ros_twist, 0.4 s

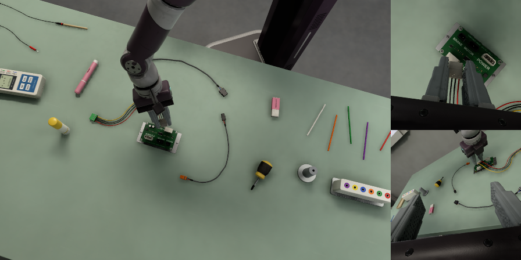R 340 18 242, 27 94 -22, 85 -34 -41, 94. L 509 370 71, -5 44 -89, 99 -9 -10, 22. Camera 511 646 924, -9 -25 -96, -95 31 1

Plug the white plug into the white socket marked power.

right_twist: {linear: {x: 0.000, y: 0.000, z: 0.000}, angular: {x: 0.00, y: 0.00, z: 0.00}}
right_gripper: {position: 0.094}
left_twist: {linear: {x: 0.057, y: 0.006, z: -0.003}, angular: {x: -0.26, y: -0.03, z: -0.63}}
left_gripper: {position: 0.020}
